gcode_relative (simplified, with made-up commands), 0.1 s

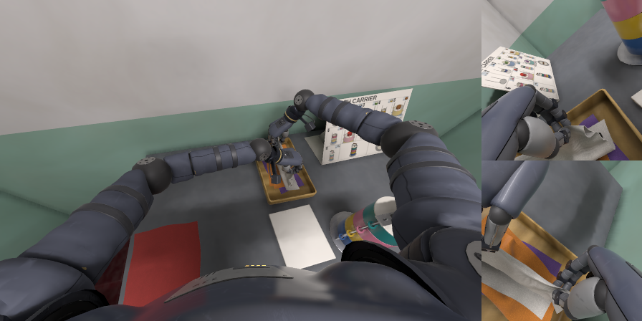R 587 -261 107, 6 -24 -97, -4 97 -25, 0, tips 15 42 122, 21 55 125, 5 56 124, -12 52 122, -28 54 109. L 431 -268 108, 5 -24 -97, -4 97 -24, 0, tips 15 -43 122, 21 -56 125, 4 -57 124, -13 -53 122, -28 -55 109. Base. Head -9 54. Camera 122 -11 666, 58 -9 -81, -15 -99 0

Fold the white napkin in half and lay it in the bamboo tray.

T1 G91 G1 X-0.1 Y-2.2 Z10.6
T2 G91 G1 X0.5 Y-2.3 Z10.4
